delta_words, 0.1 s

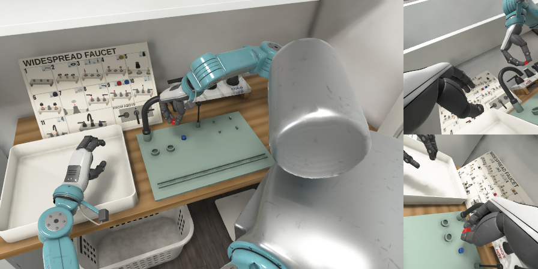R -76 547 641, -1 100 0, -86 0 52, 9, tips 15 34 125, 21 57 126, 4 59 125. L -265 561 508, 16 51 84, 8 84 -53, 40, tips 15 -19 124, 21 -75 125, 4 -74 125. Base. Camera 709, 1 69 73, 100 -2 0

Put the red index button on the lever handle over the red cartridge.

R right 24 up 16 away 46 tipaway 0 close 9t501515496i499490496m500495498 L right 0 tipaway 0 open 1t500501500i500500500m500500500 B500500500
